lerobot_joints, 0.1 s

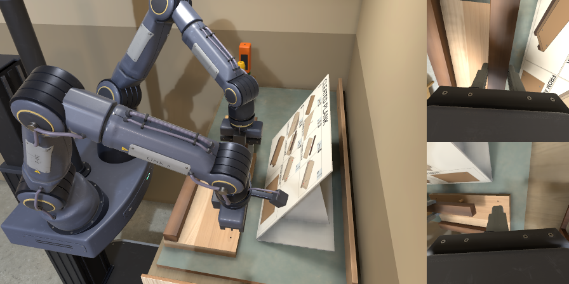R joints -8 30 -11 83 4 67 -4, 517 -191 166, 1 31 -95, 0 -95 -31, 0. L joints -16 37 5 94 -25 59 125, 475 87 102, 0 0 -100, 100 0 0, 36. Torso joints 523. Base. Camera 617 -713 798, -21 76 -61, 97 23 -6
{"right_j1.pos": -8.1, "right_j2.pos": 29.5, "right_j3.pos": -11.4, "right_j4.pos": 83.5, "right_j5.pos": 4.0, "right_j6.pos": 67.0, "right_j7.pos": -3.8, "right_grip.pos": 0, "left_j1.pos": -16.0, "left_j2.pos": 36.9, "left_j3.pos": 4.7, "left_j4.pos": 94.2, "left_j5.pos": -25.4, "left_j6.pos": 58.9, "left_j7.pos": 125.4, "left_grip.pos": 32, "t1.pos": 523.4, "forward.pos": 0.0, "left.pos": 0.0, "turn_left.pos": 0.0}

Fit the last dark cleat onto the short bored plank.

{"right_j1.pos": -8.0, "right_j2.pos": 29.5, "right_j3.pos": -11.4, "right_j4.pos": 83.5, "right_j5.pos": 4.0, "right_j6.pos": 67.0, "right_j7.pos": -3.8, "right_grip.pos": 1, "left_j1.pos": -21.8, "left_j2.pos": 41.2, "left_j3.pos": 5.1, "left_j4.pos": 90.6, "left_j5.pos": -24.5, "left_j6.pos": 59.8, "left_j7.pos": 130.7, "left_grip.pos": 23, "t1.pos": 523.3, "forward.pos": 0.0, "left.pos": -0.1, "turn_left.pos": 0.0}
